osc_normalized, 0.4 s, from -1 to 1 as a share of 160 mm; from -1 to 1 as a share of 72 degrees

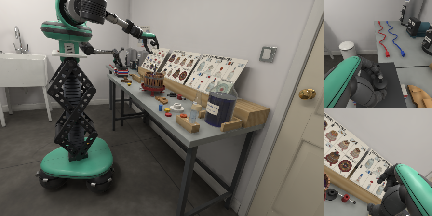R 466 -257 1147, 51 0 -86, 86 0 51, 32, tips 15 14 124, 15 79 125, 6 44 74, -10 40 66, -22 39 59. L 522 666 913, 58 16 -80, 23 -97 -3, 26, tips 15 -27 124, 23 -68 125, 6 -68 124, -10 -43 56, -22 -42 51. Base. Camera -77 -1330 1184, 49 80 -35, 87 -49 10

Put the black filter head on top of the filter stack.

[0.000, 0.000, 0.000, 0.000, 0.000, 0.000, 0.33, 0.000, 0.000, 0.000, 0.000, 0.000, 0.000, 0.000, 0.000, 0.000, 0.000, 0.000, 0.000, 0.000, 0.000, 0.000, 0.001, 0.012, -0.012, 0.000, 0.000, 0.000, 0.77, -0.011, 0.000, 0.000, 0.000, 0.000, 0.000, 0.000, 0.000, 0.000, 0.000, 0.000, 0.000, 0.000, 0.000, 0.000, 0.000, 0.000, 0.000]
